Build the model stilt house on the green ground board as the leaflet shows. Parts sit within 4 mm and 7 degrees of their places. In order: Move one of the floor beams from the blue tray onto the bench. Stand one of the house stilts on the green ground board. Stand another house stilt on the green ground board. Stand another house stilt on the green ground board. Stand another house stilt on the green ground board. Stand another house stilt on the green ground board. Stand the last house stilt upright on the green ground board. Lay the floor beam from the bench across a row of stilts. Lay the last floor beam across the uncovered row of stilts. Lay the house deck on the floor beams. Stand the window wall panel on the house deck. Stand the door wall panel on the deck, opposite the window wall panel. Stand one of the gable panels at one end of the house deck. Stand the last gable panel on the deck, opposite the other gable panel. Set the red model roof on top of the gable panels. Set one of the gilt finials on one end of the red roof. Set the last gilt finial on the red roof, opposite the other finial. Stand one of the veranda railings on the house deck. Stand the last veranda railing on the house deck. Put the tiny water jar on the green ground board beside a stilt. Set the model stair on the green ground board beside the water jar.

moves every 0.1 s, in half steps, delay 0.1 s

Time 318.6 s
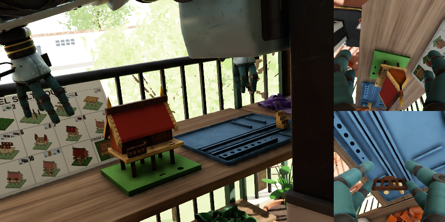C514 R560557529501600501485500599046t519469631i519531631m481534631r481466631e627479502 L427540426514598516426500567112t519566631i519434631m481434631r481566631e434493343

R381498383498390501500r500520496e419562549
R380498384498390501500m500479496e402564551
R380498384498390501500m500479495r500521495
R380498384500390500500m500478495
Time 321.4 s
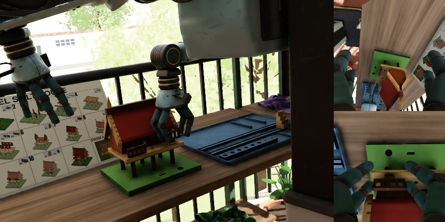C514 R497574470500600501416500445046t519469631i519531631m481534631r481466631e562511509 L427541426514598516426500567112t519566631i519434631m481434631r481566631e434493342

Rm500467490
R503502500r500533490
R503506500
R504510499m500466490
R503510500m500466489r500534490
R503512500
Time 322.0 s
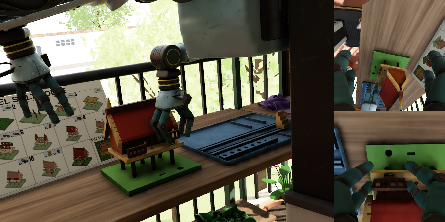C514 R497575470500600501416500445046t519469631i519531631m481534631r481466631e562511508 L427541426514598516426500567112t519566631i519434631m481434631r481566631e434493342

R503512500m500465489r500535489
R503512500
R503512500m500465488
R503510500m500464488r500536489
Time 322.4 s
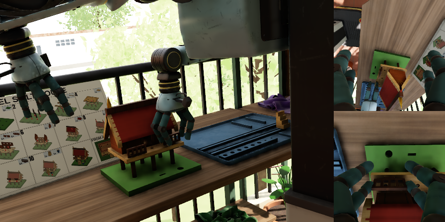C514 R497577470500600501416500445046t519469631i519531631m481534631r481466631e562512508 L427541426514598516426500567112t519566631i519434631m481434631r481566631e434493342

Rr500536488
hold
Rm500463488r500537488
Rm500463487
Rr500538487
Rm500462487
Rt500487500i500512500m500473493r500527493
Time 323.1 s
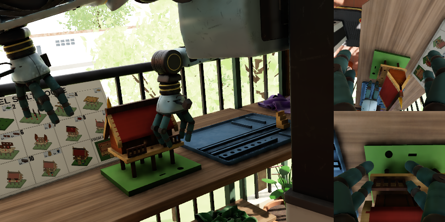C514 R497578470500600501416500445046t519469631i519531631m481534631r481466631e562512508 L427541426514598516426500567112t519566631i519434631m481434631r481566631e434493342

Ri500513500m500475494r500525494
Rt500489500m500477495r500523495
Rm500479495r500521495
Rm500481495r500519496
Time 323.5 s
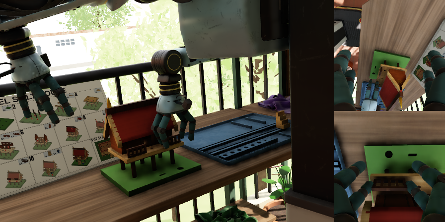C514 R497578470500600501416500445070t519457631i519543632m481534631r481466631e562512508 L427541426514598516426500567112t519566631i519434631m481434631r481566631e434493342

Rm500483497r500517497
Rm500485497r500516497
Rm500486498r500514498
Rm500488498r500512498
Rm500490499r500510499
Rm500492499r500508499
Rm500494499r500506499
Rm500495500r500505500
Rm500497500r500503500
Rm500499500r500501500
Rm500501500r500499500
Rm500502500r500498500
Rm500503500r500497500
Rm500505500r500495500
Rm500506500r500494500
Rm500506500r500494500
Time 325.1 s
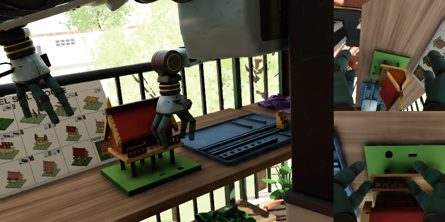C514 R497579470500600501416500445072t519456631i519544631m481538631r481462631e562512508 L427541426514598516426500567112t519566631i519434631m481434631r481566631e434493342

hold
hold
hold
R503486500
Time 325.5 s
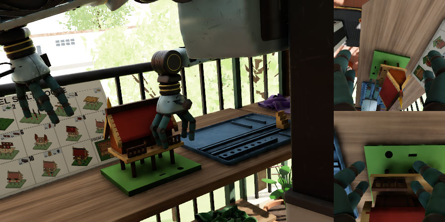C514 R497579470500600501416500445072t519456631i519544631m481544631r481456631e562512508 L427541426514598516426500567112t519566631i519434631m481434631r481566631e434493342

R506472501
R516454507
R531446516t500505500i500495500m500494500r500505500
R560456531t500511500i500489500m500488500r500511500
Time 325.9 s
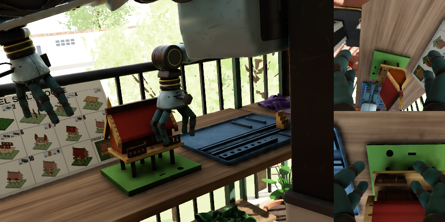C514 R498574471500600501416500445072t519456631i519544631m481544631r481456631e563511509 L427541426514598516426500567112t519566631i519434631m481434631r481566631e434493342

R590472545t500511500m500488500r500511500
R621488561t500511500i500489500m500488500r500512500
R644496573t500501500i500498500m500498500r500502500
R656498578t500506498i500490498m500491498r500509498e672436510
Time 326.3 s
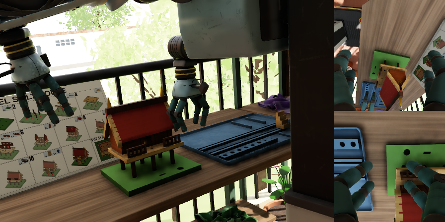C514 R511570478499600501416500445048t519469632i519532632m481531631r481468631e576507513 L427541426514598516426500567112t519566631i519434631m481434631r481566631e434493342

R662498581t500502499i500497499m500497499r500503499
R661498584t500508499i500490498m500490498r500510498
R661500587t500502501i500498501m500499501r500502501
R662500589t500504499i500493499m500494499r500506499
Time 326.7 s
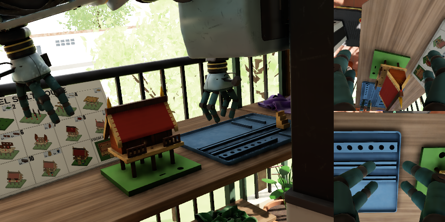C514 R536569491499600500416499445036t519473630i519526630m481525630r481474630e603497513 L427540426514598516426500567112t519566631i519434631m481434631r481566631e434493342

R664498587500502497500t500499501i500502501m500502501r500498501
R666498583
R666500578
R665506576
